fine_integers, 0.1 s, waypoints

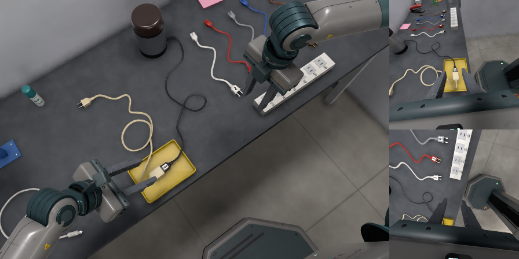R 501 -189 164, -2 15 -99, -100 -6 1, 44. L 517 144 117, 5 -68 -73, -100 -7 -1, 48. Camera 292 141 944, 28 -19 -94, -58 -82 -1
50148,-18895,16357,-22112,20813,1823,4362,51682,14364,11699,18572,-17337,7332,4850

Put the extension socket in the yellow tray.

50212,-18843,16359,-22128,20831,1741,4362,51667,14521,12886,18553,-17353,7305,4850
